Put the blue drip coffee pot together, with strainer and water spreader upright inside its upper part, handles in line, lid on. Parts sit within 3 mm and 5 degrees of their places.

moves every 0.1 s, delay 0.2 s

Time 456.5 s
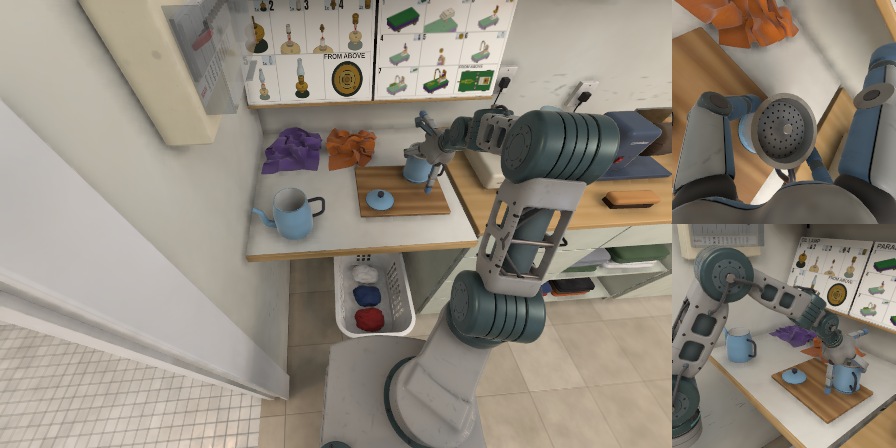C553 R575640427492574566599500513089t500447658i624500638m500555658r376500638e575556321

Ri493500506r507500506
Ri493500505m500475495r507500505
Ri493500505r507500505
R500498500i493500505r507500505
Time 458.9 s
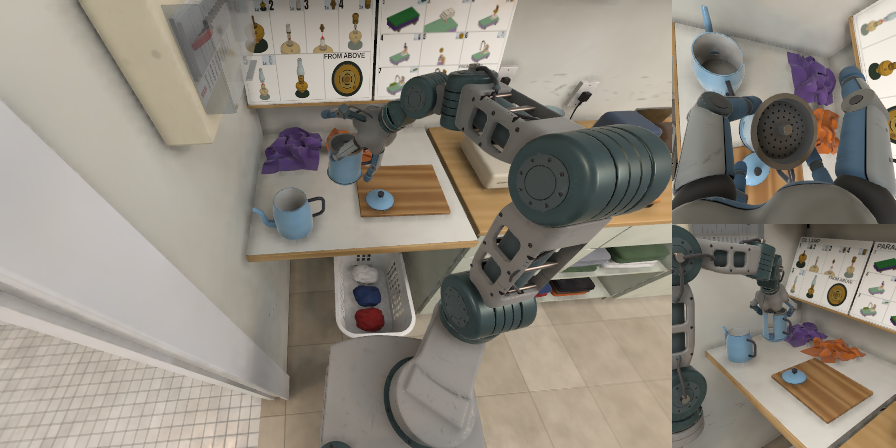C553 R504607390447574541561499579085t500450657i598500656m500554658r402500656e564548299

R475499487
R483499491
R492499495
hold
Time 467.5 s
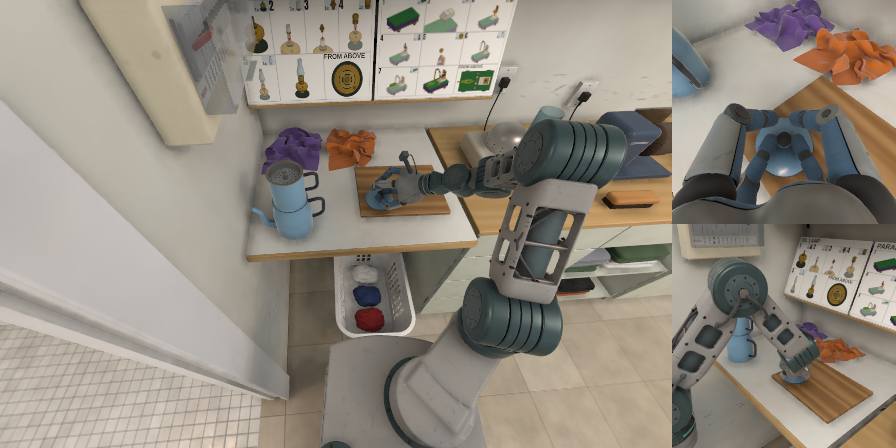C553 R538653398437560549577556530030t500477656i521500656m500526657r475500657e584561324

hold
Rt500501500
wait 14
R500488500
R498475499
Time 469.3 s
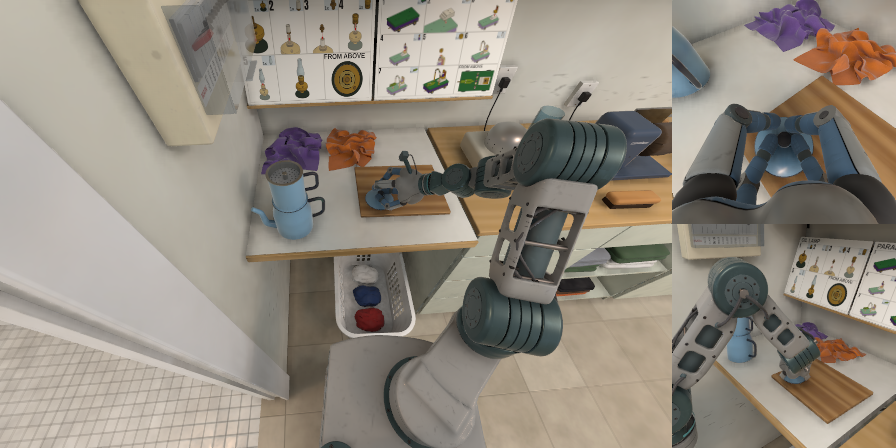C553 R538653398437560549577556530025t500481655i514500653m500525657r476500657e584561324

R492463497
R484456494e489483470
R474455491500499500500
R468458489501498500500
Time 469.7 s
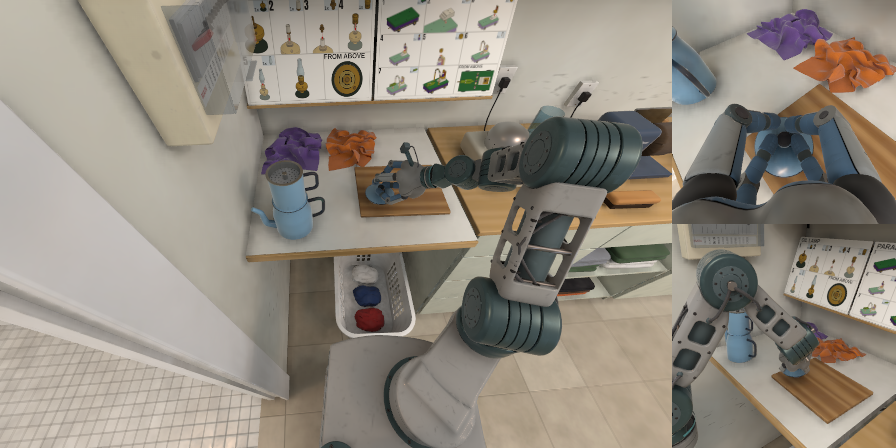C553 R535641397437560549577556530025t500481655i514500653m500525657r476500657e580555314

R463461488500497500500
R462462488500497500500
R463461487500498500500
R463461487500498500500
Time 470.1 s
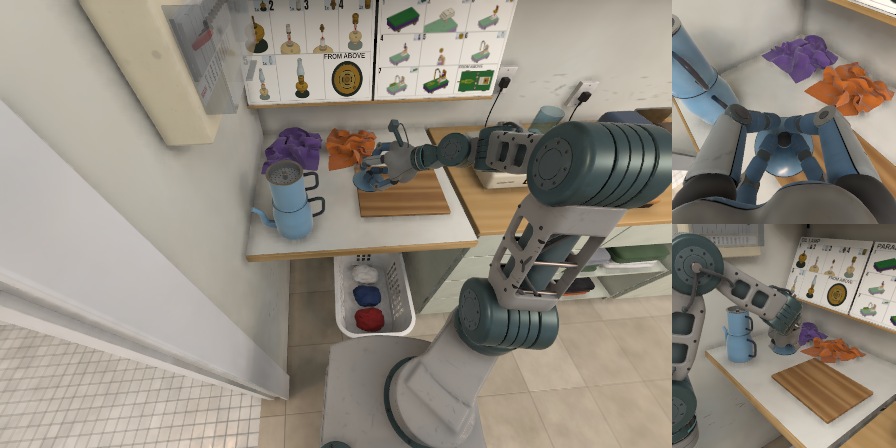C553 R522624393435560547576556533025t500481655i514500653m500525657r476500657e573549302

R463461488500497500500
R464462488500497500500
R468466489500498500500
R473471490501498500500
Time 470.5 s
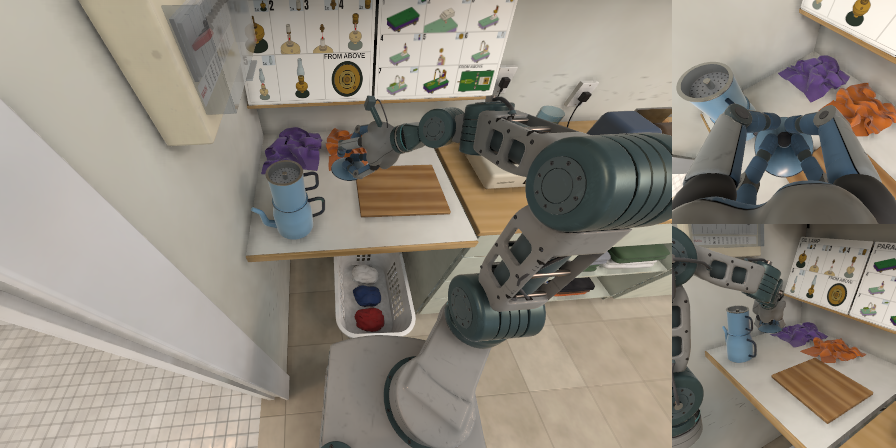C553 R506607387434561545575556535025t500481655i514500653m500525657r476500657e568547294

R480479493
R487486496500499500500
R494493498
hold
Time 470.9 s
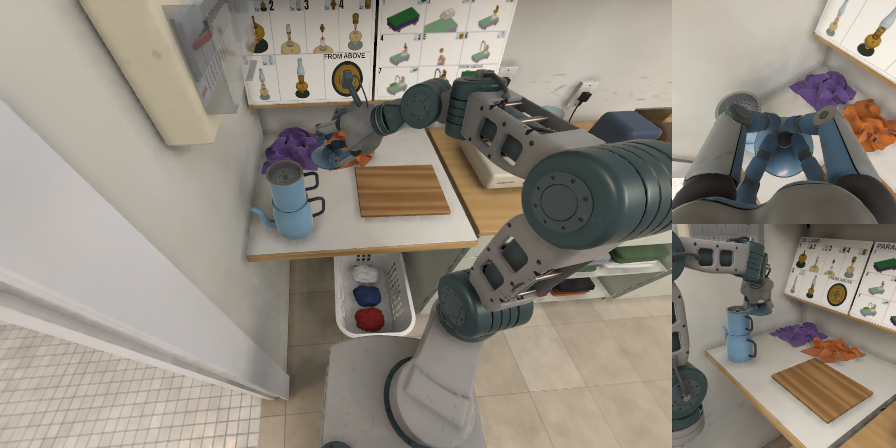C553 R495596384433560544575555537025t500481655i514500653m500525657r476500657e566547292

hold
hold
hold
hold
hold
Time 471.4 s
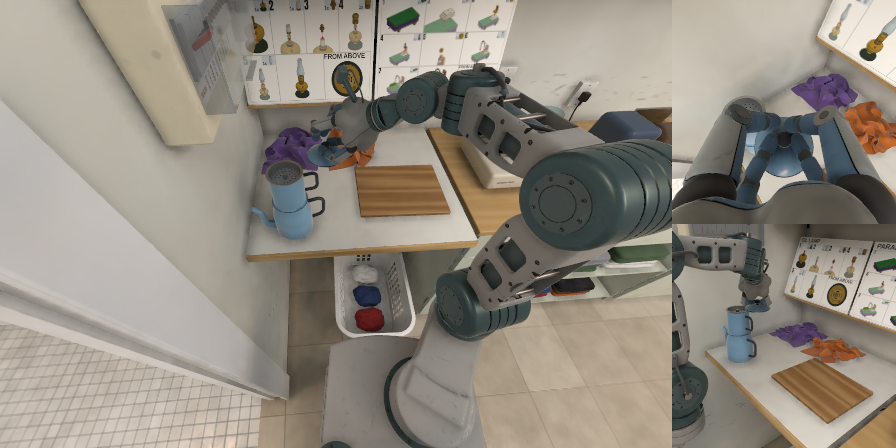C553 R494595383433560543574556537025t500481655i514500653m500525657r476500657e566547292

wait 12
R489500496501500501500
R478501492502500502500
R469501488502500502500
R465501487502500503500
R465501487502500503500
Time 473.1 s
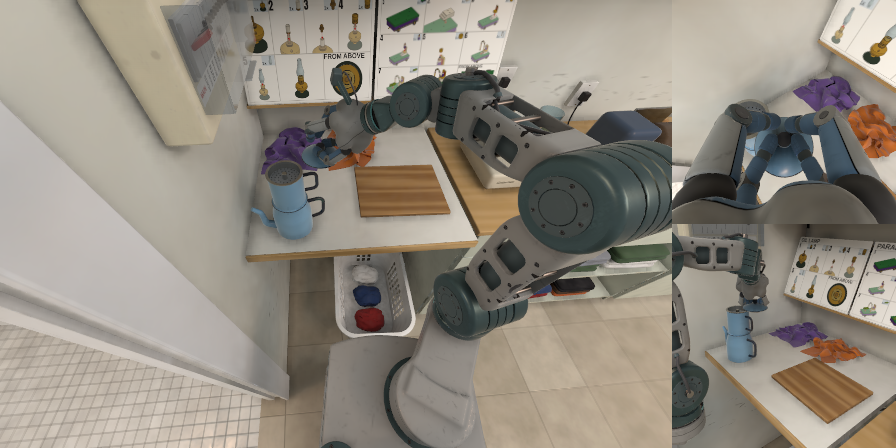C553 R488595381432559544573556538025t500481655i514500653m500525657r476500657e564547291

R466502487502500503500
R471502488502500503500
R478503491502500502500
R488505495501500501500
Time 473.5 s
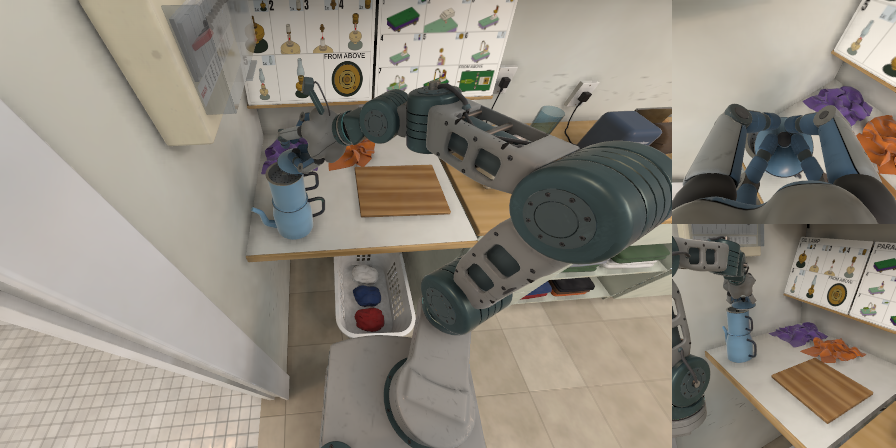C553 R474596376429554546571558540025t500481655i514500653m500525657r476500657e561548290

R494507498
R499507499
R500505499
R502503498
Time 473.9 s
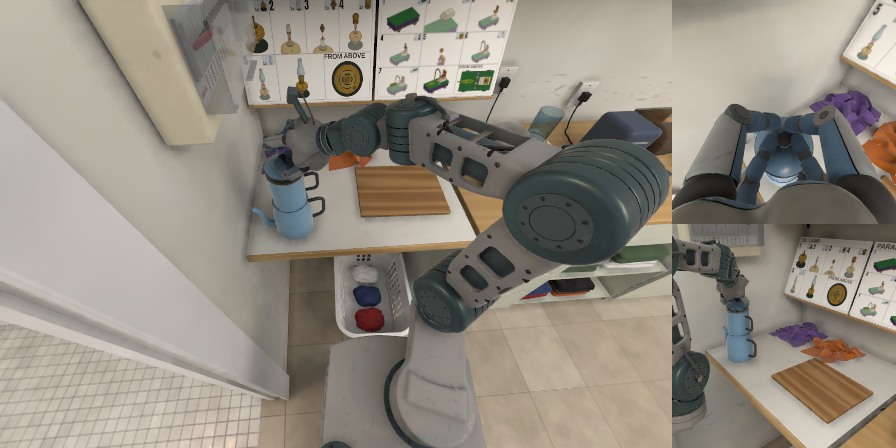C553 R469598374429553546570559541025t500481655i514500653m500525657r476500657e560548290

R503502498499500499500
R501502500498500497500
R498503502497500494500
R497504502496500494500
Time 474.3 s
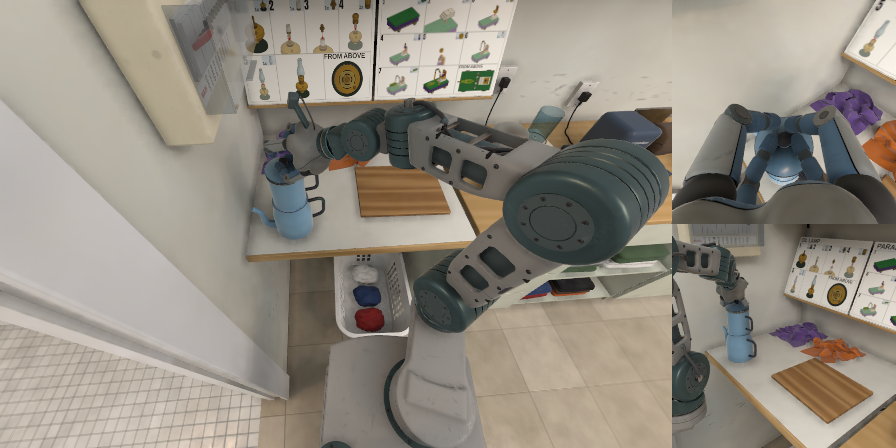C553 R469600373429554546570558540025t500481655i514500653m500525657r476500657e560548291

R498503502497500496500
R499501501
R499500500500500499500
hold
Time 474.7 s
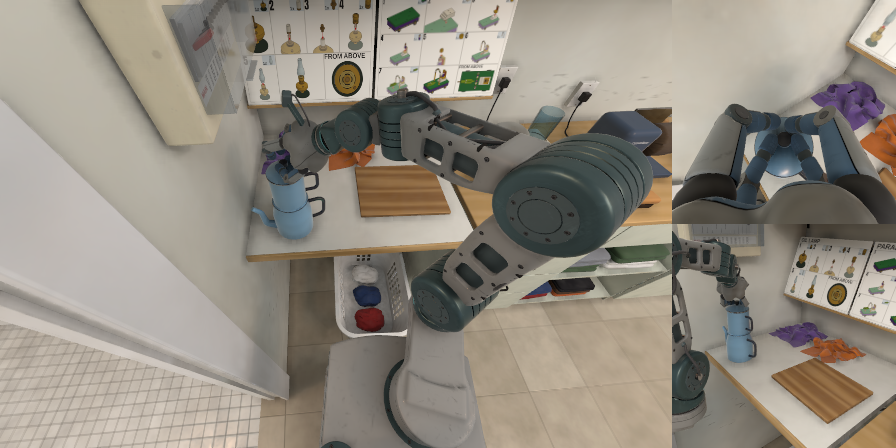C553 R468601374433561543574555538025t500481655i514500653m500525657r476500657e557547293

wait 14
Ri501500501m500491496r509500496
Rt500496501i506500502m500496498r503500498
Rt500490502i514500504m500503499r496500500
Rt500488503i517500504m500507501r492500501
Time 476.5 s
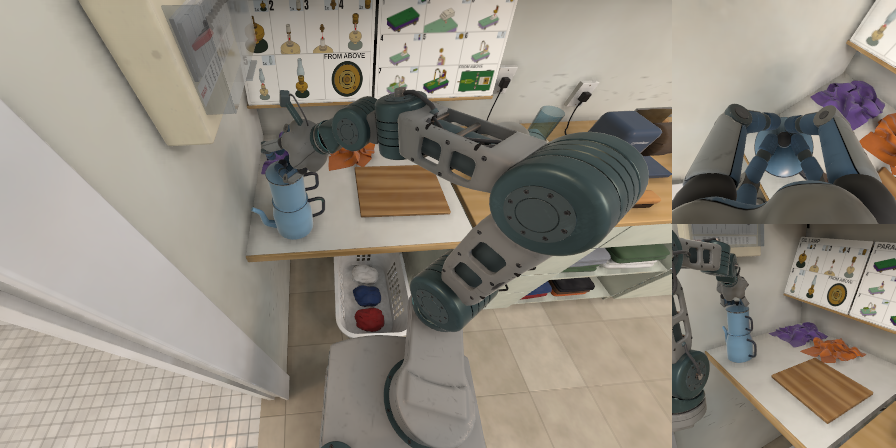C553 R468601374434561543575555538026t500481655i515500653m500525657r476500657e557547293

Rt500491502m500507501r492500501
R501499500
R504493498m500502500
R508486495e510500495
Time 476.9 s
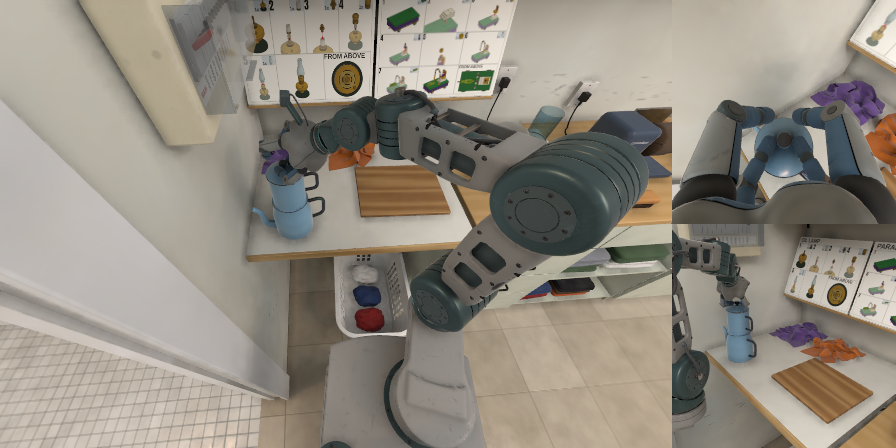C553 R468601374434561543575555538044t500468658i531500657m500532658r469500658e557547293

R511481492
R512480491t500495500i506500500m500505500r495500500
R513480487t500483500i518500500m500517500r483500500
R514481482t500472500i528500500m500528500r472500500
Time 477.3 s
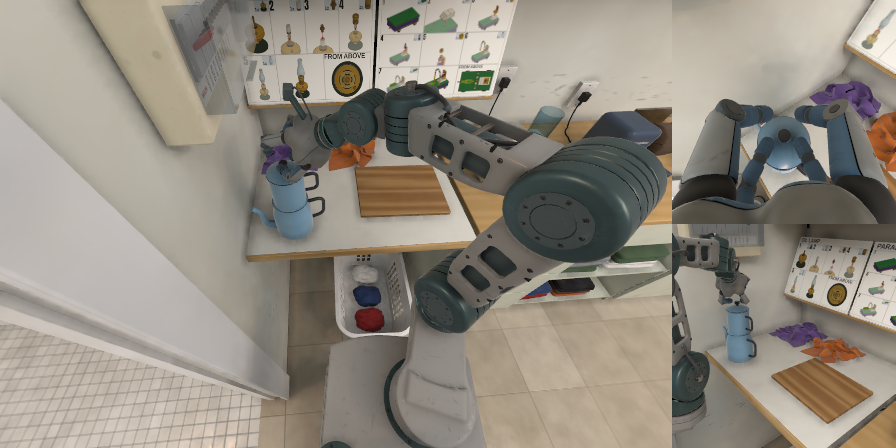C553 R472595372434561543575555538047t500467658i533500657m500533658r467500658e562548289

R518480475t500475500i526500500m500526500r474500500
R519480471
R518483473
R514486477
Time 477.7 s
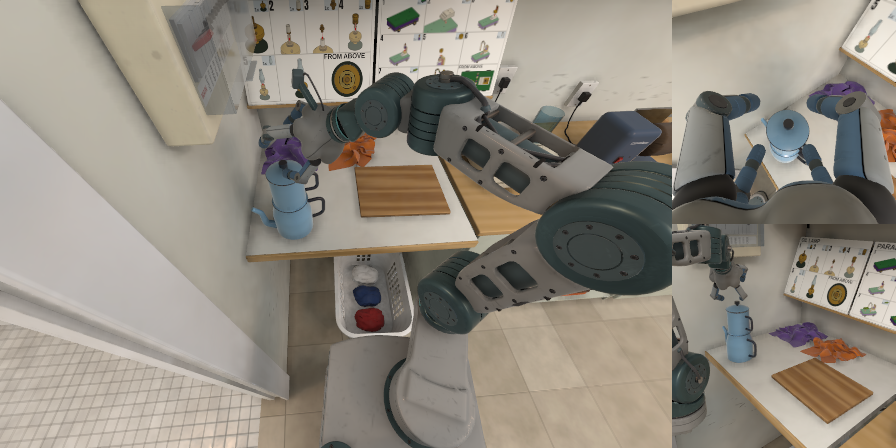C553 R479587363433561544575555538102t500439658i560500658m500559658r440500658e570550279

R510490483
R507493488
R504496494
hold
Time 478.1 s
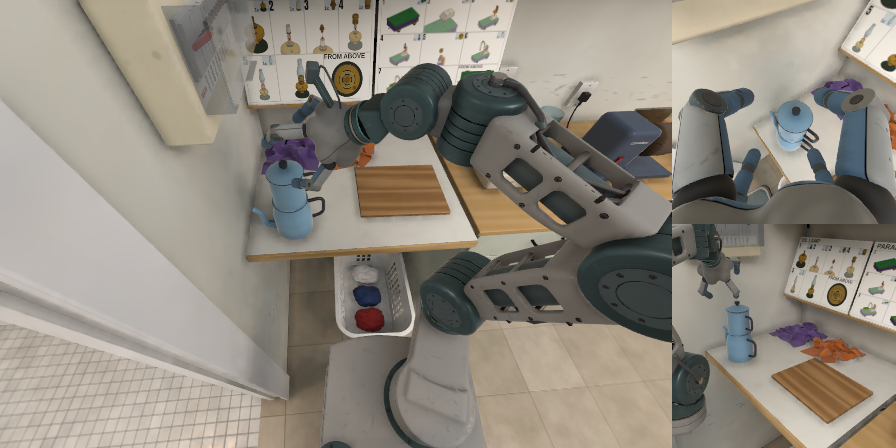C553 R484581354434561544575555538109t500436658i564500658m500564658r436500658e576553273

hold
hold
hold
hold
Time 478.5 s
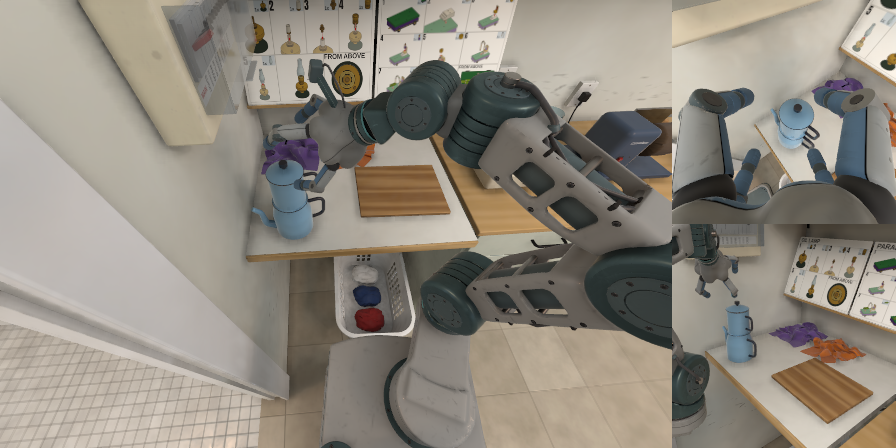C553 R485581353434561543575555538109t500436658i564500658m500564658r436500658e576553273

hold
hold
hold
hold
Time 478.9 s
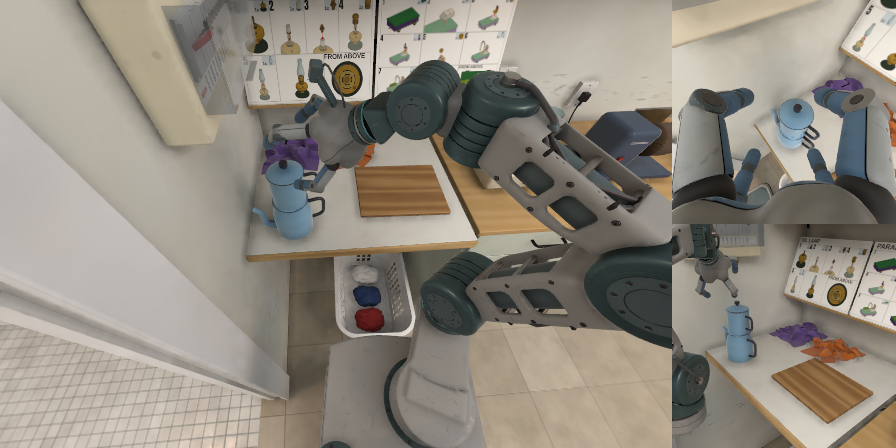C553 R485581353434561543575555538109t500436658i564500658m500564658r436500658e576553273

hold
hold
hold
hold
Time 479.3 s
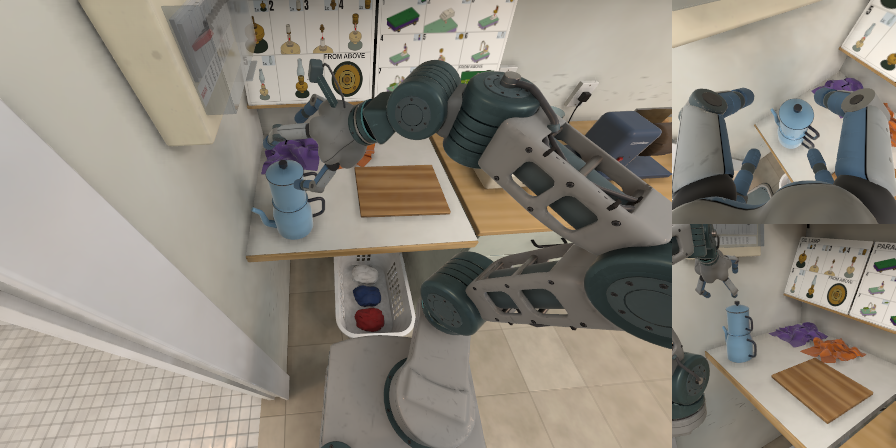C553 R485581353434561543575555538109t500436658i564500658m500564658r436500658e576553273

done
